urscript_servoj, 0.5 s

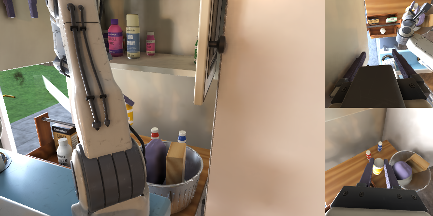R joints -49 26 105 122 -63 123, 698 16 1286, 59 -48 -65, -63 -78 0, 29. L joints 15 -4 69 0 115 -15, 533 255 1575, 0 0 -100, 0 -100 0, 80. Torso joints 932. Camera 14 -384 1574, 86 34 -37, 37 -93 1
servoj([-0.8560, 0.4590, 1.8363, 2.1278, -1.1023, 2.1463]) # right
rq_move(162) # right
servoj([0.2691, -0.0680, 1.2035, 0.0001, 2.0053, -0.2690]) # left
rq_move(0) # left
set_torso([0.932])

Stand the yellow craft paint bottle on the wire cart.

servoj([-0.7968, 0.9019, 1.3834, 2.1629, -1.1414, 2.1671]) # right
rq_move(254) # right
